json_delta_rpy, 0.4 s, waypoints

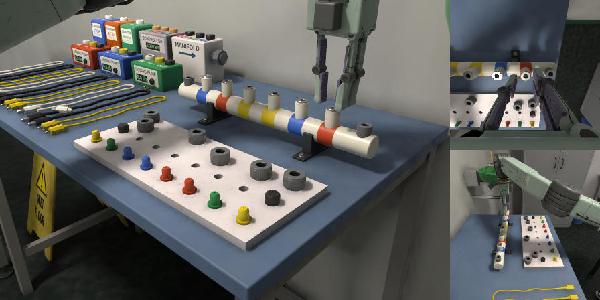R 781 -277 909, 0 0 -100, 3 -100 0, 30. Base. Camera 252 -593 1099, 62 66 -43, 72 -69 -2

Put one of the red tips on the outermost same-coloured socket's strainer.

{"arm": {"position": {"x": -156.8, "y": 41.1, "z": -27.7}, "rotation": {"roll": 0.0, "pitch": 0.1, "yaw": 0.0}, "grip": 0.19}, "base": {"forward": -0.2, "left": 0.2, "turn_left": 0.0}}
